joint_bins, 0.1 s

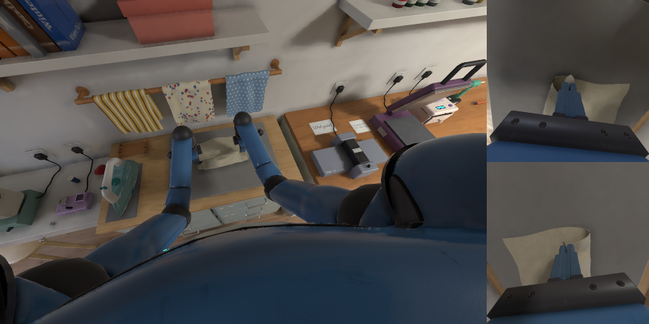R joints -11 23 80 0 -104 -84, 567 -122 918, 0 0 -100, -100 -8 0, 2. L joints -10 20 85 0 -106 -75, 548 129 917, -1 0 -100, 100 8 -1, 2. Torso joints 756. Base. Camera 94 -15 1663, 47 -11 -88, -23 -97 0

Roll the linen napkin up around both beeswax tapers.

128 129 126 128 130 128 9 128 128 126 128 129 128 9 128 128 128 128
